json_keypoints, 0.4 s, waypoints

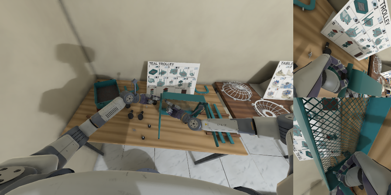R 551 -98 149, 51 81 27, 52 -4 -85, 0, tips 16 39 124, 17 53 126, 6 44 68, -10 41 61, -21 40 55. L 570 -37 158, -4 -99 -12, -71 -6 70, 14, tips 16 -30 124, 24 -59 125, 6 -60 126, -10 -43 56, -22 -42 51. Base. Head 5 49. Camera 127 7 679, 65 5 -76, 8 -100 0
{"right": {"points": [489.2, -195.6, 116.2, 545.5, -97.5, 157.5, 555.9, -98.4, 140.5], "thumb": [16.3, 39.1, 124.2], "index": [16.8, 53.5, 126.1], "middle": [6.2, 43.8, 67.7], "ring": [-9.5, 41.0, 60.7], "little": [-21.2, 40.2, 54.7]}, "left": {"points": [575.3, 82.1, 173.1, 558.0, -37.8, 170.0, 582.0, -35.9, 146.3], "thumb": [15.5, -30.4, 124.1], "index": [24.0, -58.6, 125.2], "middle": [6.1, -59.9, 126.0], "ring": [-9.7, -43.0, 55.9], "little": [-21.6, -41.9, 51.2]}, "base": [0.0, 0.0, 0.000], "head": [0.082, 0.859]}

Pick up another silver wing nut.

{"right": {"points": [492.1, -186.0, 116.8, 550.4, -88.8, 157.4, 560.7, -89.9, 140.3], "thumb": [16.0, 44.0, 123.1], "index": [17.4, 49.4, 124.2], "middle": [6.2, 43.8, 67.6], "ring": [-9.7, 40.5, 61.3], "little": [-21.0, 40.2, 54.6]}, "left": {"points": [575.2, 81.4, 172.9, 562.7, -38.1, 165.0, 576.9, -37.0, 151.0], "thumb": [17.5, -41.4, 121.1], "index": [23.3, -54.8, 123.9], "middle": [5.7, -53.4, 123.5], "ring": [-10.2, -42.5, 56.0], "little": [-21.2, -41.0, 51.2]}, "base": [0.0, 0.1, 0.000], "head": [0.083, 0.859]}
